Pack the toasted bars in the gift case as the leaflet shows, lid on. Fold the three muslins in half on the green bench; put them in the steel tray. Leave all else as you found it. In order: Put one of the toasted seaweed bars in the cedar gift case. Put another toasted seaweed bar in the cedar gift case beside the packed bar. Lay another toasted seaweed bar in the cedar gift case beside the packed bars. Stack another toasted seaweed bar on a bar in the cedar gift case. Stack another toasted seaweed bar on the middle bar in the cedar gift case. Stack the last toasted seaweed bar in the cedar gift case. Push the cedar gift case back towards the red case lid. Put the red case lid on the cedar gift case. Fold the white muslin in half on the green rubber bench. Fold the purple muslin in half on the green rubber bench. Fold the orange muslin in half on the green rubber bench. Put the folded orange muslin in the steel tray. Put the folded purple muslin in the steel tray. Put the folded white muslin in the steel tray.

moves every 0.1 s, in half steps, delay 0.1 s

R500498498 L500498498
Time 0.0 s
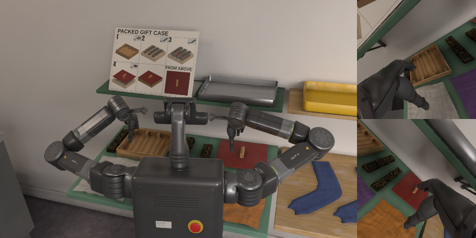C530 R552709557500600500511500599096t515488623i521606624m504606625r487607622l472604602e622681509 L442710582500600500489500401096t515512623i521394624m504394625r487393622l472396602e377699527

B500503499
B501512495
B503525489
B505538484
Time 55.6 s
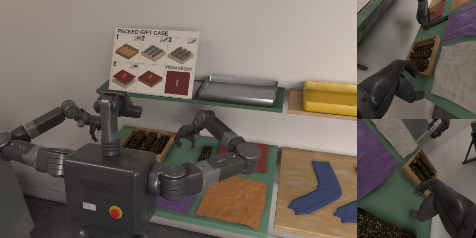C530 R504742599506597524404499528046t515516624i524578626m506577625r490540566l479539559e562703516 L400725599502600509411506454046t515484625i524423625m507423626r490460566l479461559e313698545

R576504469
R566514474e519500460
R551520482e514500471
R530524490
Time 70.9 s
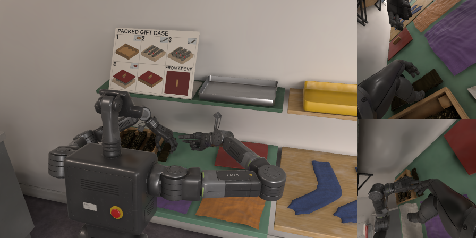C530 R500715576403510521523564573064t515507624i524586625m507586625r490540566l479539560e574697476 L476751604500600500403500524049t515485625i524421625m506421626r490460566l479461559e384721584

L496508499
L498506500
L498496500
hold
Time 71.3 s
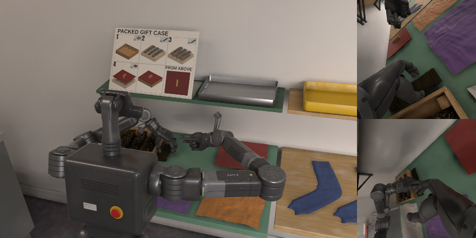C530 R500715576403510521523564573064t515507624i524586625m507586625r490540566l479539560e574697476 L476753604500600500403500524048t515485625i524421625m506421626r490460566l479461559e384722583

Lt501502500
hold
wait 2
L496498498
L496500498
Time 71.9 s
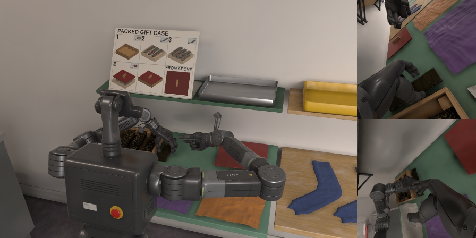C530 R500715576403510521523564573064t515507624i524586625m507586625r490540566l479539560e574697476 L476752605500600500403500524050t516486625i524421625m506421626r490460566l479461559e384722583

L498502498t499500500
L498504498
hold
L498500498t500499500
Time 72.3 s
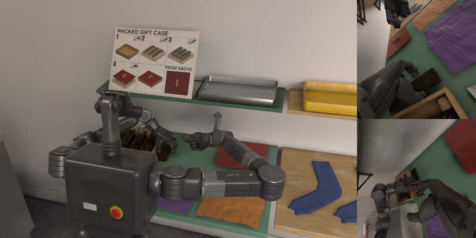C530 R500715576403510521523564573064t515507624i524586625m507586625r490540566l479539560e574697476 L476753604500600500403500524050t515486625i524421625m506421626r490460566l479461559e384722583

hold
hold
hold
Lt500495500i500505500m500505500
hold
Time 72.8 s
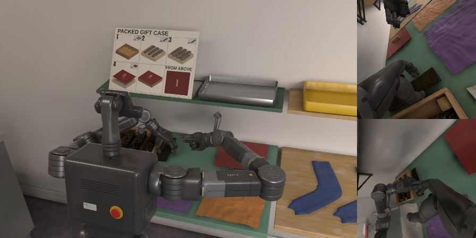C530 R500715576403510521523564573064t515507624i524586625m507586625r490540566l479539560e574697476 L476753604500600500403500524049t515486625i524421625m506421626r490460566l479461559e384722583

Lt500495500i500505500m500505500
Lt500495500i500505500m500505500
Li500505500m500505500
Lt500501500i499500500m500506500
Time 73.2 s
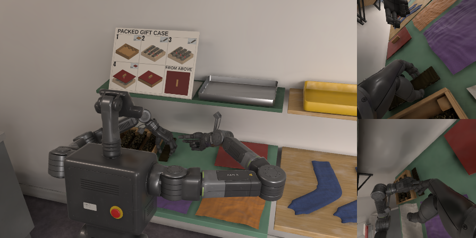C530 R500715576403510521523564573064t515507624i524586625m507586625r490540566l479539560e574697476 L476753604500600500403500524039t515481625i524427626m506427626r490460566l479461559e384722583

Lt500496499i499501499m500502499
Lt501491498i499503499m500502498r500499498l500499498
Lt501488498i500504499m500502498r500500497l500500497
Lt500490499m500504499l501500497
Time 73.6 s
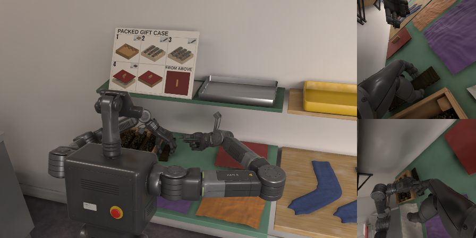C530 R500715576403510521523564573064t515507624i524586625m507586625r490540566l479539560e574697476 L476753604500600500403500524037t515480624i523428625m506428625r490460565l479461558e384722583

Lt500492499i500505500r500500497l501500498
Lr500500497l501499498
Ll500500498
Lr500500497l500500498
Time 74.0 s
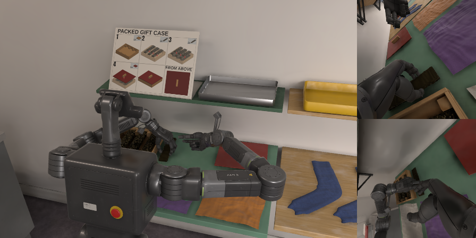C530 R500715576403510521523564573064t515507624i524586625m507586625r490540566l479539560e574697476 L476753604500600500403500524036t515479624i524428626m506428625r490460561l479460555e384722583

hold
Lr500499497l500499498
L498494500
L498490500
L498482498r499499498l500499499
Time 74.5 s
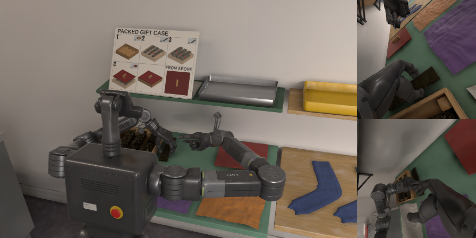C530 R500715576403510521523564573064t515507624i524586625m507586625r490540566l479539560e574697476 L476753604500600500403500524036t515479624i524428626m506429625r490459558l479460552e384722583

L498476498
L501470496498502500500
L499468496
L497472490t501492499r500498499l500499499
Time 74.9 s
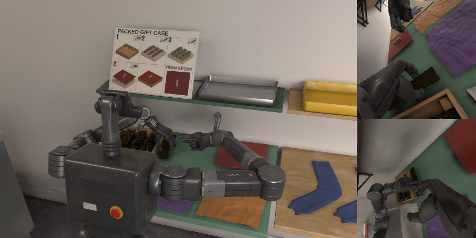C530 R500715576403510521523564573064t515507624i524586625m507586625r490540566l479539560e574697476 L476749604500600499403500525036t515479624i524428626m506429625r490459557l478459552e384721584

L494476483
L493480477
L491484475
L491488473
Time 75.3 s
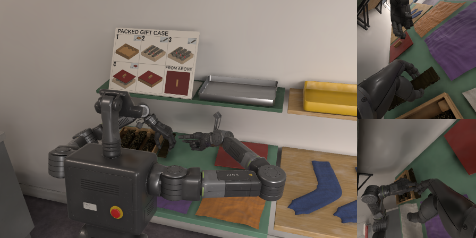C530 R500715576403510521523564573064t515507624i524586625m507586625r490540566l479539560e574697476 L475744601500600499403500525036t515479625i524428626m506429625r490457556l478458551e384719584

L491490475
L494490481
L496492487
hold
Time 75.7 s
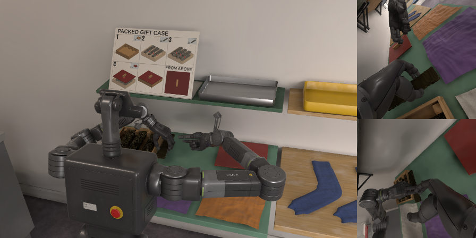C530 R500715576403510521523564573064t515507624i524586625m507586625r490540566l479539560e574697476 L474743596500600499403500525036t515479625i524428626m506429625r490457556l478458551e382719584

L497496496
hold
hold
hold
L495496489500498500500
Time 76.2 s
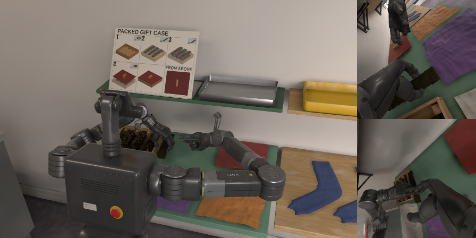C530 R500715576403510521523564573064t515507624i524586625m507586625r490540566l479539560e574697476 L474742596500600499403500525036t515479625i524428626m506429625r490457556l478458551e381719584

L491492477498496500500
L485488458494494499500
L481482443490492499500
L479474441486488496500
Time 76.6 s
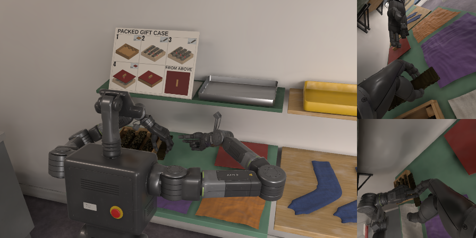C530 R500715576403510521523564573064t515507624i524586625m507586625r490540566l479539560e574697476 L472741590500600497402501522036t515479625i524428626m506429625r490457556l478458551e379720584

L480466449482484496500
L486460468476480495500
L490456483474478497500e486490502
L493452493472476496500
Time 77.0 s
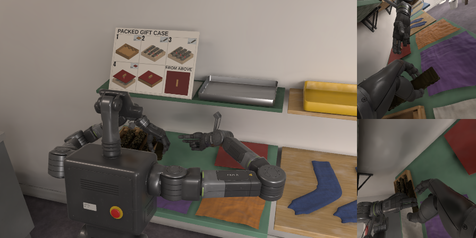C530 R500715576403510521523564573064t515507624i524586625m507586625r490540566l479539560e574697476 L470734581504599484401506510036t515479625i524428626m506429625r490457556l478458551e374721583

L493450495472476495500
L492450497472476495500
L490450497472476495500
L493450495472476495500
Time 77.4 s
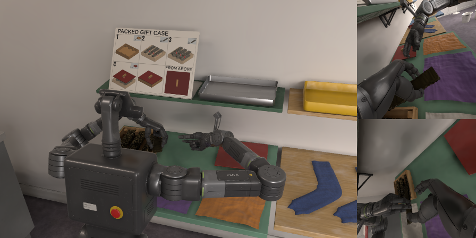C530 R500715576403510521523564573064t515507624i524586625m507586625r490540566l479539560e574698476 L469725580511594467401509491036t515479625i524428626m506429625r490457556l478458551e372719583

L493454495472476495500
L492460499472476495500
L492468503472476495500
L495480505474476495500
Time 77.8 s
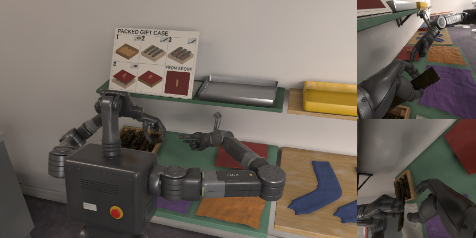C530 R500715576403510521523564573064t515507624i524586625m507586625r490540566l479539560e574698476 L468716579521585452404509473036t515479625i524428626m506429625r490457556l478458551e369718583

L497490508474476495500
L497494510474476497500
L495496511472474495500
L495494511472474495500
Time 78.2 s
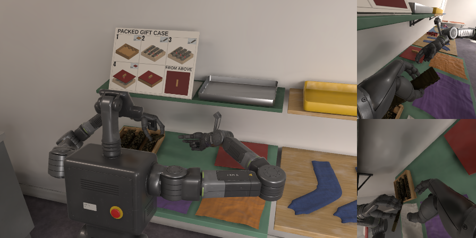C530 R500715576403510521523564573064t515507624i524586625m507586625r490540566l479539560e574698476 L468714580533575442410505456036t515479625i524428626m506429625r490457556l478458551e366720581

L495498509472476495500
L497496510474476495500
L497496510474476495500t502492498i499505498m500503499
L495494511474476495500
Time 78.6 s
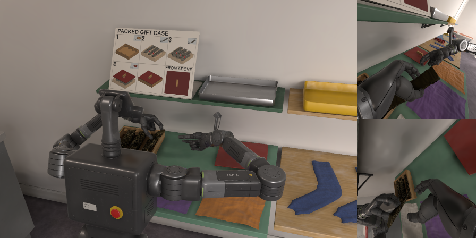C530 R500715576403510521523564573064t515507624i524586625m507586625r490540566l479539560e574698476 L468713582546562436420498440036t515479625i524428626m506429625r490457556l478458551e362724579

L495496509472476495500
L497496510472476495500
L497496508472476495500
L497496508474476495500e479502489
